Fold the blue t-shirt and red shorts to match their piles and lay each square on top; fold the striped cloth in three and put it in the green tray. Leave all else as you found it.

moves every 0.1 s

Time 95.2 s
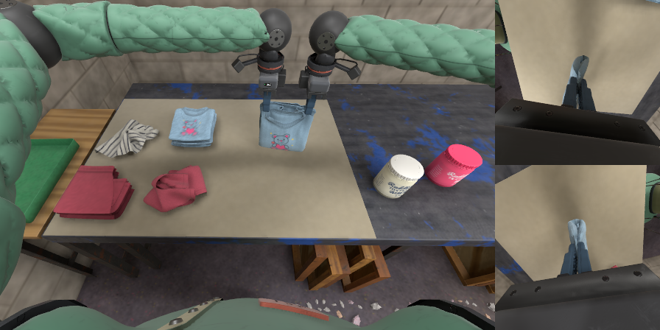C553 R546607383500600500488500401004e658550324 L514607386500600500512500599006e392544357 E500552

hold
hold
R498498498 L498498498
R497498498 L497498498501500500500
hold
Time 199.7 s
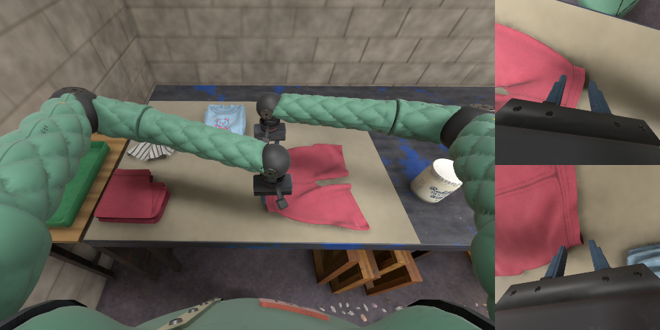C553 R522663391507600500400507501042e632587340 L520663335507600500400507501042e395585354 E500552

R500499500 L499499501
L500499501
hold
hold
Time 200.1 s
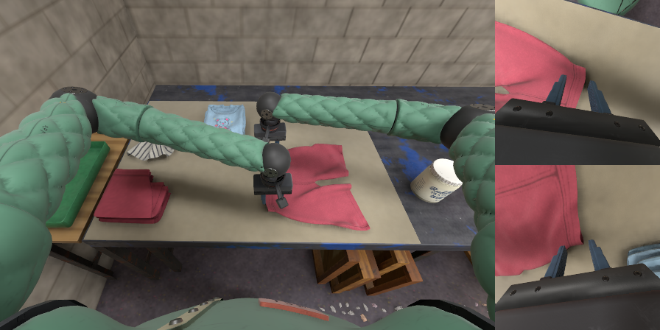C553 R522663391507600500400507501042e632587340 L520663336507600500400507501042e395585354 E500552

hold
R499503499 L499504498
R499508500 L498509498e500503499
R500513500 L497513498
R500515499 L497515498
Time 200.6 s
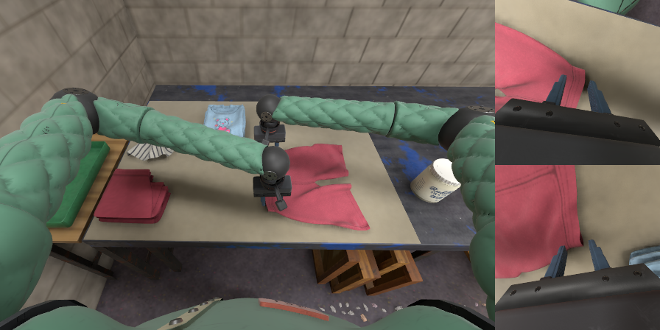C553 R522666391507600500400507501042e631589340 L520666335507600500400507501042e395586354 E500552

R500517499 L497517496500500501500
R499517499 L498517496
R500514499 L498514497
R500510499500500501500 L498511498
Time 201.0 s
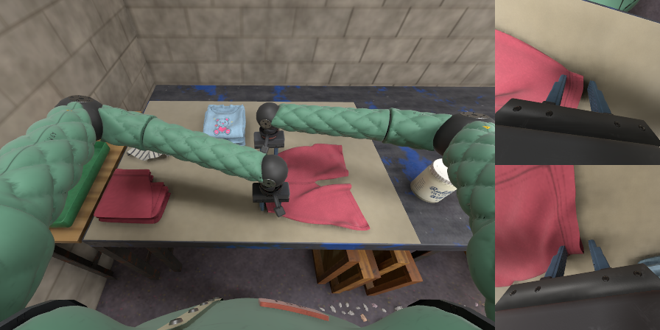C553 R522674391507600500400507501042e630593339 L519673334506600500400506501042e395591353 E500552

R500505499 L498505499
hold
hold
R501501499500500499495 L500502499500500500495
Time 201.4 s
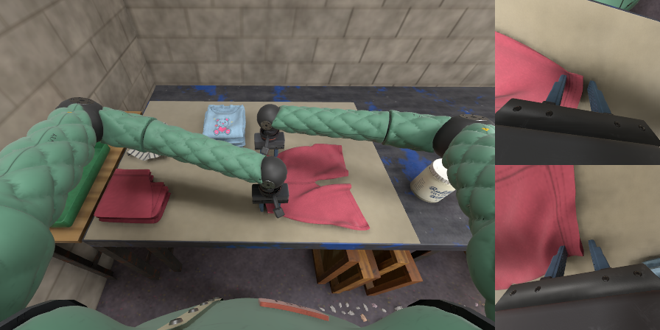C553 R522675392506600500400506501042e630593339 L519674335506600500400506501042e395591353 E500552

R502501499500500499489 L502502499500500499489
R504501499500500499500 L503502499
R505501499500500499483 L503501499500500499492
R504501499500500498500 L504501499500500499500
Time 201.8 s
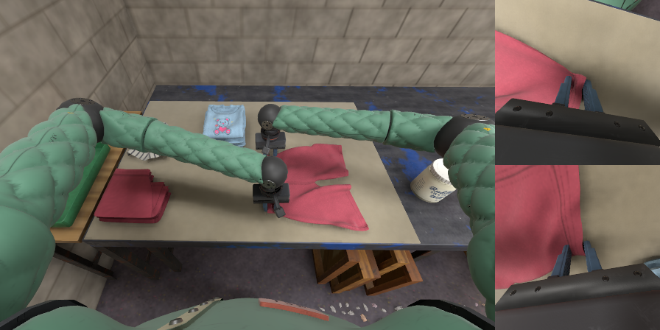C553 R523674392507600500400507501025e631593339 L520674335507600500400507501023e396592353 E500552

R503501499500500498490 L503501499500500498495
R504501499500500498490 L504501499500500498500
R503501498500500498496e495498504 L504502498500500498492
R504501498500500497500 L504501498500500497500
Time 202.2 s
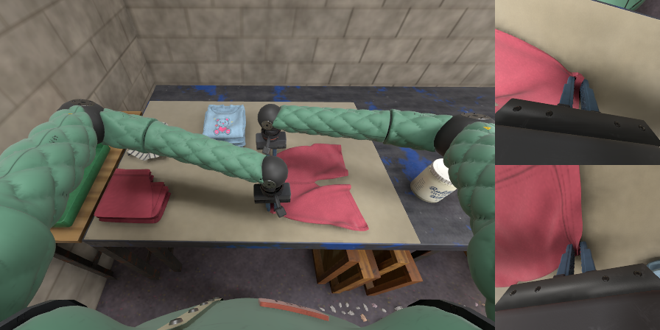C553 R525674392510600500401510501013e631592339 L522674335510600500400510501014e396593353 E500552

R504501499500500497494 L504501498500500497493
R504501499500500498494 L504501498500500498493e501501500
R504502499 L504501498500500500494
L503501498500500500494
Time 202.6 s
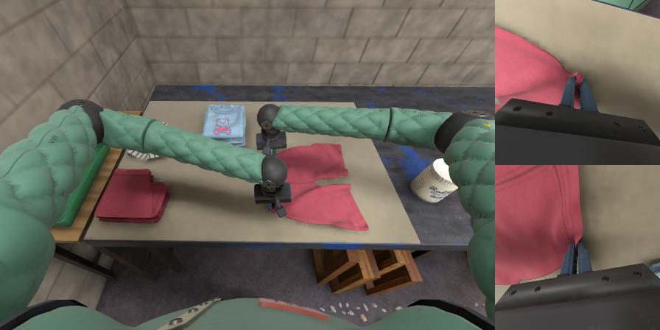C553 R526674392512599500401512501005e631591340 L523674335512599500401512501011e396592353 E500552

L502501498500500500494
hold
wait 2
R502499499 L500500498
R502497499 L501497498
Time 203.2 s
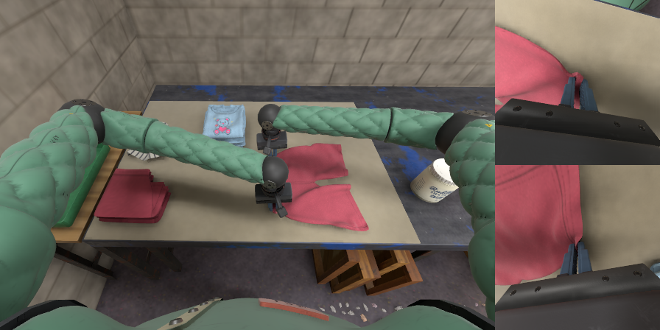C553 R526674391512599500401512501005e631591340 L523674335512599501401512501011e396593353 E500552

R502494500 L502494498
R501491500 L502491498
R501488500500500501500 L502487499
R501485500 L502484500500500501500
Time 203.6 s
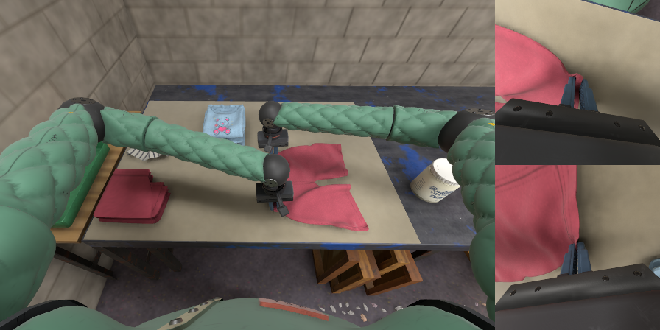C553 R527671391512599500401512501004e632590339 L524671335512599500401512501011e396591353 E500552

R502482500 L502482501
R501480501501500500495 L502481501
R501478502 L502480502e503487504
R501477502500500501500 L503478502500500501500
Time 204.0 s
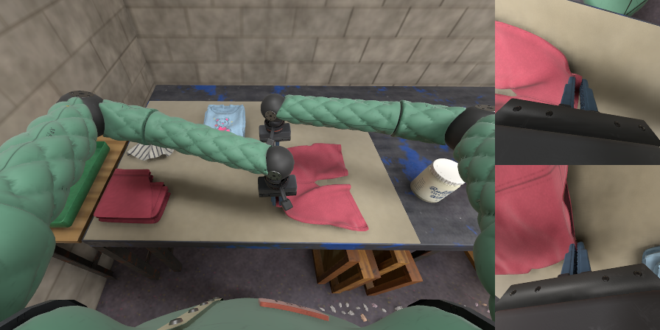C553 R528664392511599500401511501003e634586339 L525664336511599500401511501011e397587355 E500552

R502476502 L503475503
R502474503e501489503 L502474503500500501500
R500471504500500501500e500487504 L501472503
R499470504 L500471504500500501500
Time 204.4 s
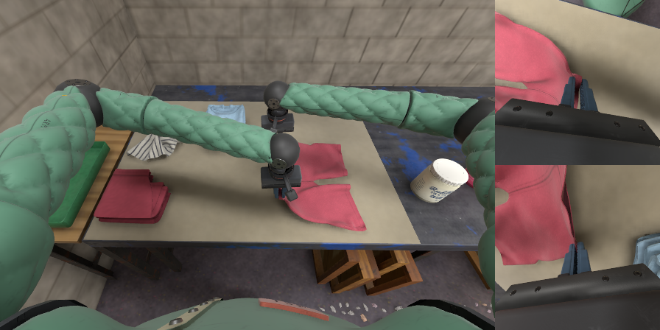C553 R529654394510600500400510501003e636581339 L526654337510600500400510501011e399581357 E500552

R499469504500499501500 L499469505500500502500
R499468505500499502500 L499469506499500502500
R499467507500500503500 L500467507500500502500e502477505
R499467508 L499467508500500503500
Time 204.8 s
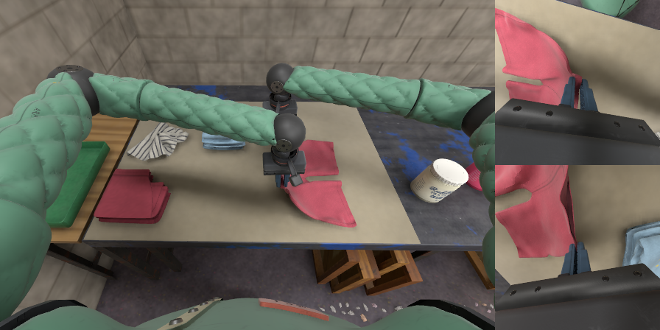C553 R529641396507600500400507501003e637576339 L526641340507600500400507501011e400572359 E500552

R498466509500500502500e497487505 L499466509500500503500
R497466509500500502500e497486505 L498466510500500503500
R497467510500500503500e496488505 L497467509500500502500
R497467510500500503500 L497467509500500502500
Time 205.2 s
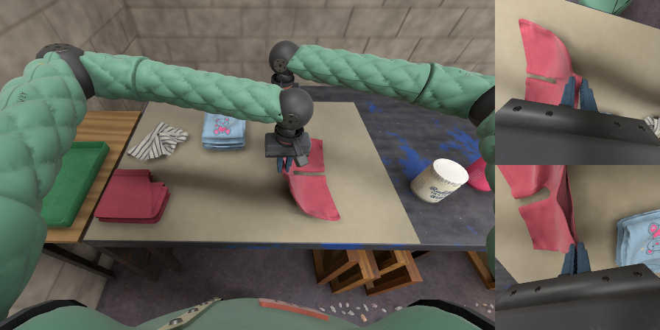C553 R528628400504600500400504501003e637570341 L526628344503600500400503501011e400562360 E500552

R497466510 L497467509500500503500
R497466510501500502500 L497467509
R496467509 L497468509500500502500
R495470507500500501500 L495470508
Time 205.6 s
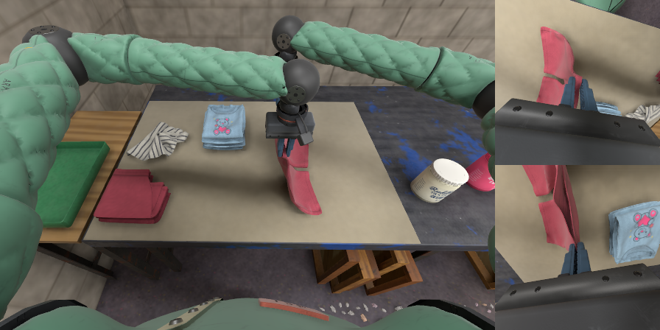C553 R528616404501600500400501501003e636565342 L525617348501600500400501501011e400554361 E500552

R493470508 L494470508
R491472507e488488509 L491472507
R490473507 L490472507
R490474506 L489475505
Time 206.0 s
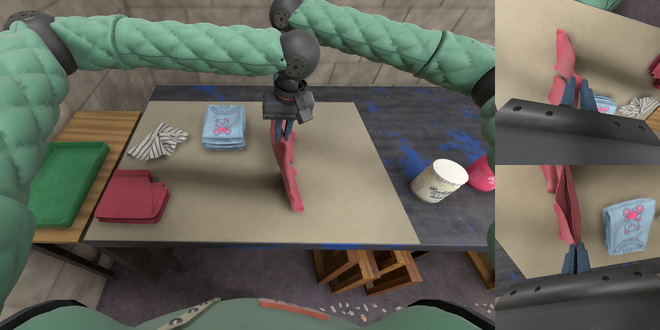C553 R524604408500600500400500501003e633560345 L522604352500600500400500501011e397548359 E500552

R489477505 L490477505
R489477505 L490478505e489489496
R489479505 L490480505
R490480504 L490481504
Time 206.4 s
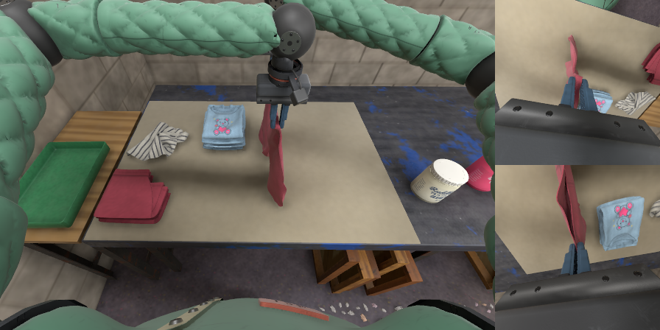C553 R521595411500600500400500501003e629556348 L518595355500600500400500501011e393542358 E500552

R491484503 L491484503
R492485503 L492485503
R493488502 L493487502
R494489501 L495490501
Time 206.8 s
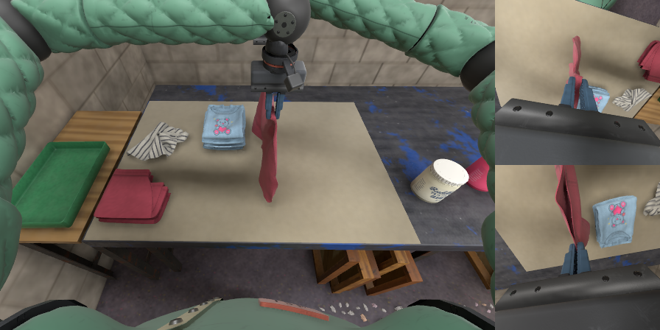C553 R518589413500600500400500501003e625553349 L515589356500600500400500501011e390539356 E500552

R496492501 L496492500
R497494500 L497494500
R498496499
hold
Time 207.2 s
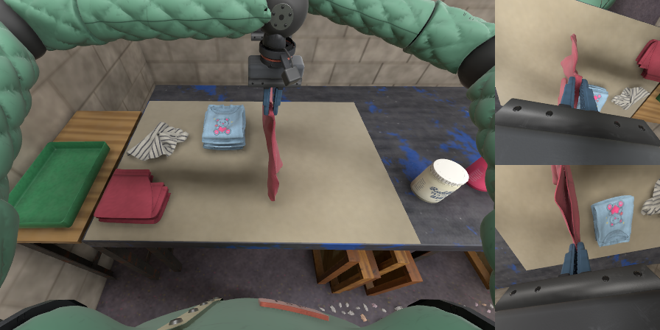C553 R516588413500600500400500501003e624552350 L514587357500600500400500501011e389538356 E500552

hold
hold
hold
hold
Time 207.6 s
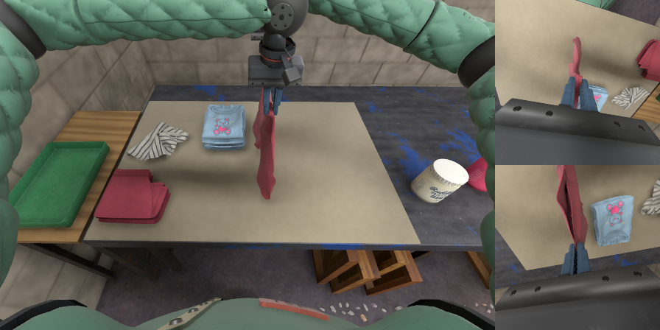C553 R516587413500600500400500501003e624552350 L514587357500600500400500501011e389538356 E500552

L500498497
hold
hold
hold
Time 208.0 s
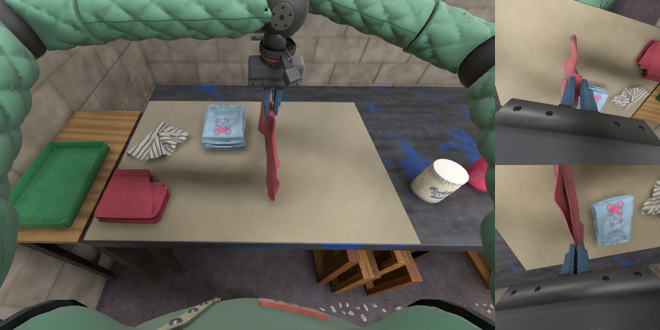C553 R516587413500600500400500501003e624552350 L514587356500600500400500501011e389538356 E500552

hold
hold
hold
hold
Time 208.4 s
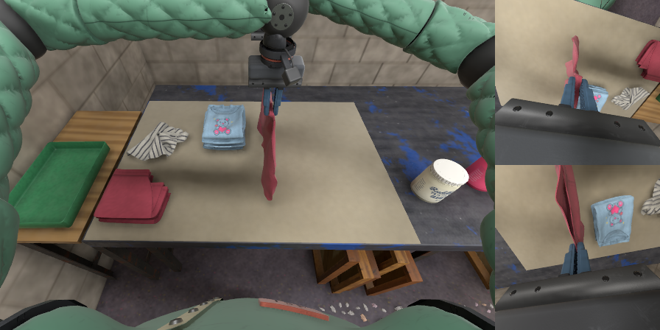C553 R516587413500600500400500501003e624552350 L514587356500600500400500501011e389538356 E500552

hold
hold
hold
hold
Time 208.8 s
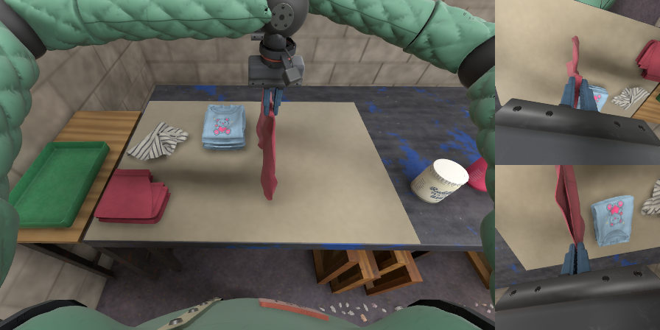C553 R516587413500600500400500501003e624552350 L514587356500600500400500501011e389538356 E500552

hold
hold
hold
hold
